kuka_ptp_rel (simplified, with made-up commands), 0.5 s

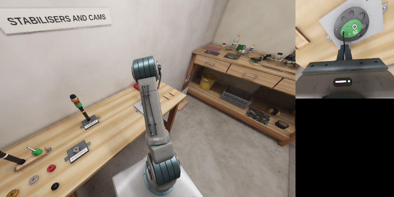R joints 12 36 -21 89 17 56 -29, 573 -242 81, 4 1 -100, 17 99 2, 3. Torso joints 448. Base. Camera -4 109 645, 63 -37 -68, -51 -86 0

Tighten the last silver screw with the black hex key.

PTP_REL {A1 -3.59, A2 0.83, A3 -9.18, A4 1.82, A5 5.28, A6 0.47, A7 31.81}
GRIP(0.2)
